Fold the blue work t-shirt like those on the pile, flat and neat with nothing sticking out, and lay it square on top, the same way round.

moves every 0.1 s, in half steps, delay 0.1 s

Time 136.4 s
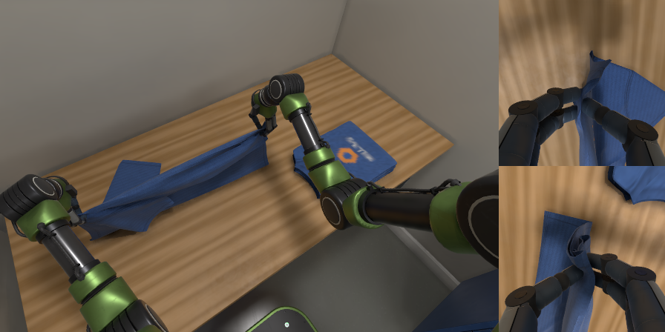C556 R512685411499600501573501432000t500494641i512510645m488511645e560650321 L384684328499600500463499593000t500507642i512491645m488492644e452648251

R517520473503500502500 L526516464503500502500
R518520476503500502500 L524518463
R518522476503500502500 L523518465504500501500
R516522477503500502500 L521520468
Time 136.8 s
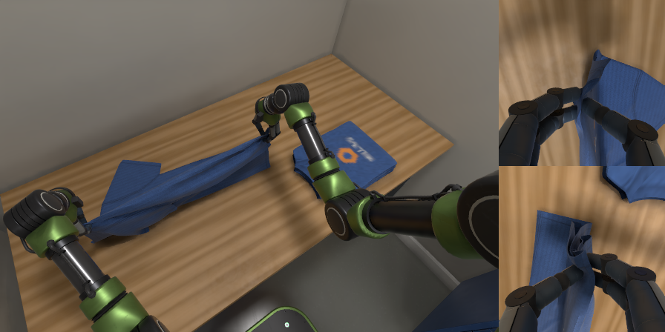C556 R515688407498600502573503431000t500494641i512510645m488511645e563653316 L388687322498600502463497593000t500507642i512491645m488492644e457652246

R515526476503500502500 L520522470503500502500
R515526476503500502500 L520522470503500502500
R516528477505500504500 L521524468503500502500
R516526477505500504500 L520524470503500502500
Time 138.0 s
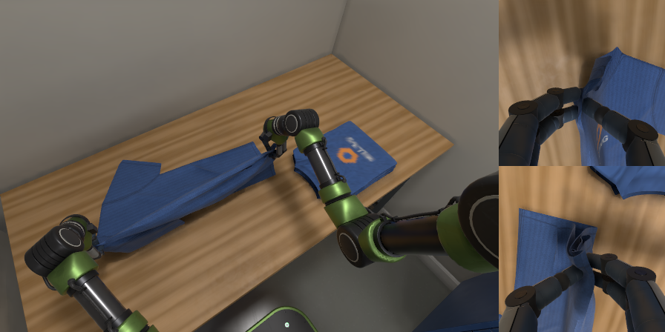C556 R521699399494600508572509432000t500494641i512510645m488511645e569659304 L396696311495600507464491593000t500507642i512491645m488492644e468659234

hold
hold
hold
hold
hold
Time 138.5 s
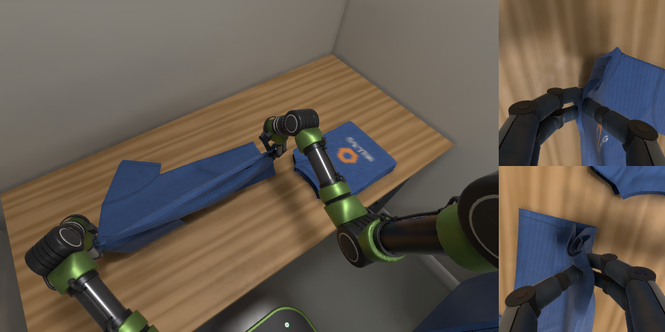C556 R521699399494600508572509432000t500494641i512510645m488511645e569659304 L396697311495600507464491593000t500507642i512491645m488492644e469659234

hold
R507508490504498501500 L507508488
R512518484506498502500 L512518479502500501500
R518528476506498502500 L518526471503500502500
R518528476506500505500 L521526468505500504500
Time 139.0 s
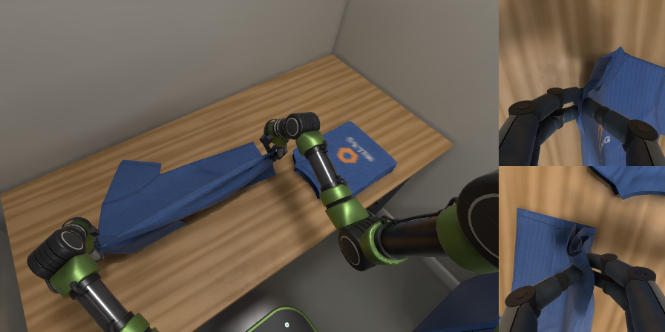C556 R522701398494599509573511433000t500494641i512510645m488511645e570659302 L397699309494600507464491593000t500507642i512491645m488492644e470659232

R516528475506500505500t500520489 L522526469506500502500
R515528476506500505500 L521526471505502504500
R518530476506498505500 L521528471505502504500
R518528476506498505500 L520528470505502504500
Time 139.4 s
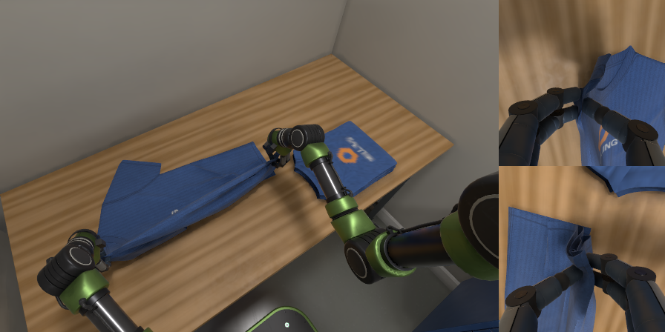C556 R524705394491599513573515433000t500494641i512510645m488511645e573661295 L400703305493599510465488593000t500507642i512491645m488492644e475661227

R518528476506498505500 L520528470506500505500
R518526476506500505500 L520526470
R518526476506500505500 L521526471505500504500
R519524474506500505500 L520524470505500504500
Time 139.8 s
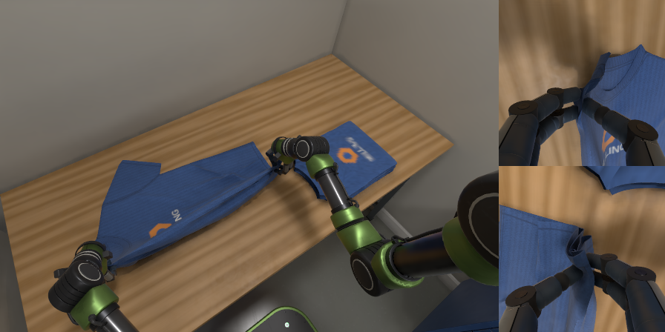C556 R527710390489598516573519434000t500494641i512510645m488511645e575662289 L403708300491599513465484592000t500507642i512491645m488492644e481662222

R518524476508500503500 L520524470505502504500
R519522474508500503500 L520524470505502504500
R519522474 L518524471505500504500
R519520474506500505500 L520524473505500504500
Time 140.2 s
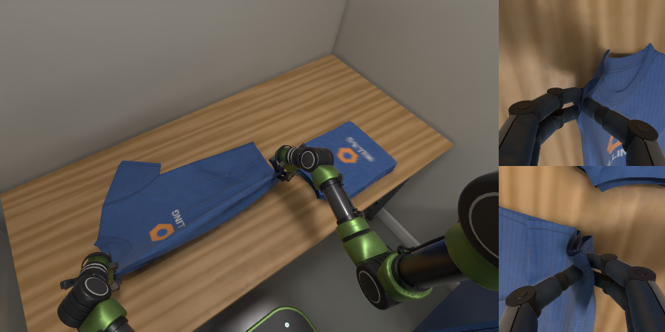C556 R530715386487597520572523435000t500494641i512510645m488511645e578663283 L407712295489598516466481592000t500507642i512491645m488492644e486663217

R517522473506500505500 L518522471505500504500
R518520476506498505500 L520522473505500504500
R516520475506498505500 L518522471505500504500
R518518476 L519522474505500504500
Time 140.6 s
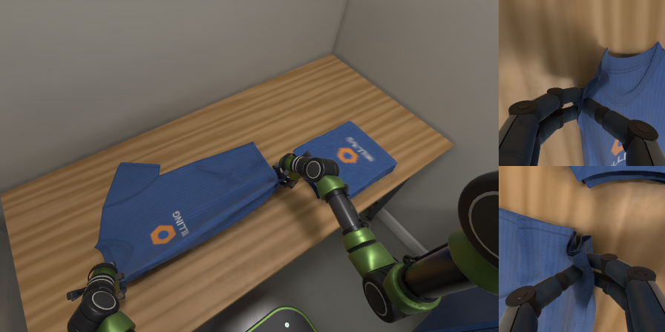C556 R532718382484596523572527436000t500494641i512510645m488511645e580663277 L410716291487597519466478592000t500507642i512491645m488492644e492663213

R519520474505500504500 L517520473505502504500
R518518476506500505500m500479490 L517520473505502504500
R516518475506500505500 L517520473505500504500
R518518476508500503500 L517520473505500504500
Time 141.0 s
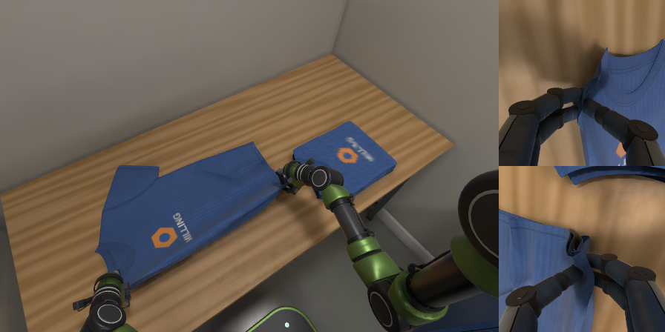C556 R535722379482595526572531437000t500494641i512510645m488511645e581663271 L412720287485597521468475591000t500507642i512491645m488492644e496662210

R518518476508500503500 L519520474505500504500
R518516476 L518520476
R516516475505500504500 L518518476505500504500
R518514476506500505500 L515518476
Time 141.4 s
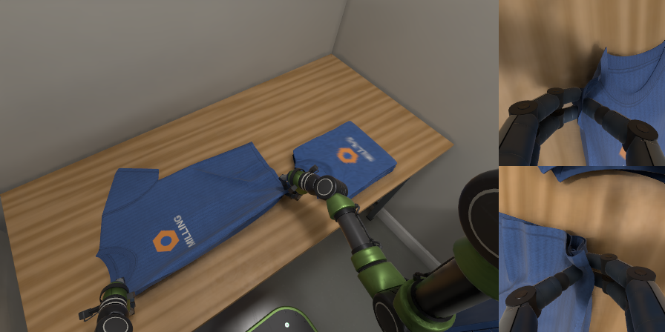C556 R538725375480594529571534438000t500493641i512510645m488511645e583662266 L415723283483596524468472591000t500507642i512491645m488492644e501662207

R516516477506498505500 L515518476505500504500
R518514476506498505500 L515518476505500504500
R516514477505500504500 L516516477
R515514476505500504500 L516516477503502502500
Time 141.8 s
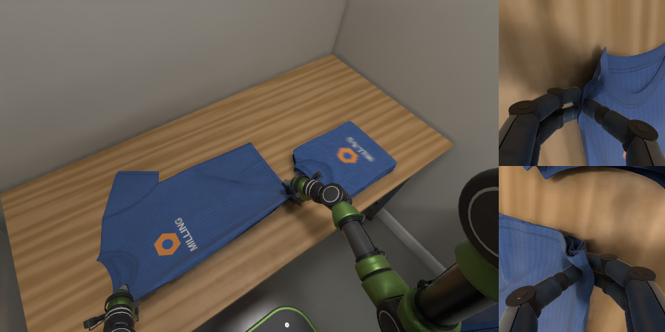C556 R540727371478592532571538440000t500493641i512510645m488511645e583661262 L417726280481595526469469590000t500507642i512491645m488492644e505661206

R514512478505500504500 L514516478503502502500
R515512479505500504500 L512516479505500504500
R515512479505500504500 L514516481505500504500
R515512479506500502500 L514514481505500504500
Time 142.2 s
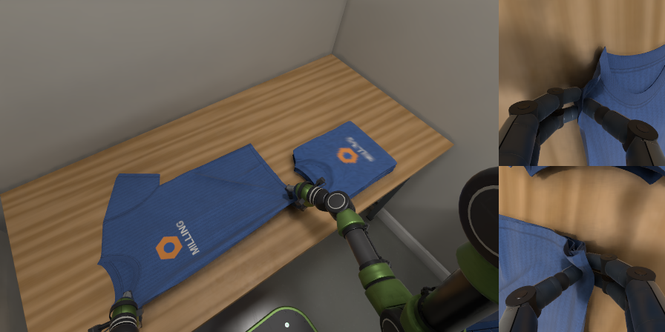C556 R543729368476591535570541441000t500493641i512510645m488511645e583660257 L420729276480594528470467589000t500507642i512491645m488492644e509660205

R515510479506500502500 L512512479
R512510479505500504500 L511512481503500502500
hold
R505502494
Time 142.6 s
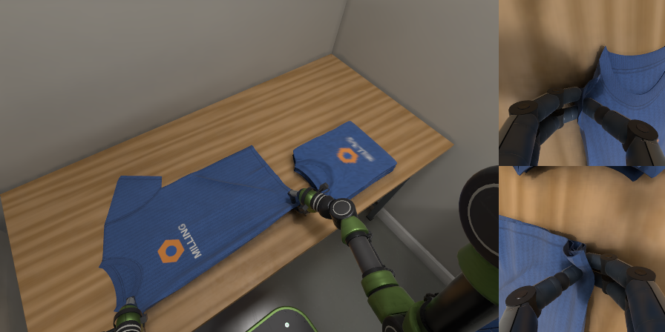C556 R545731365475589537569544442000t500493641i512510645m488511645e583659254 L422732273479593530470464589000t500507642i512491645m488492644e512659204

L501500498
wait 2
R501498498 L501498498
Rt500513493i500486493m500486493 Lt500486493i500513494m500510496
R502496497t500499501i500498499m500498499 L502496497t500501500i500501499m500499500
R502496497498498499500t500489504i500507501m500506501 L502496497498502499500t500510503i500493501m500491502
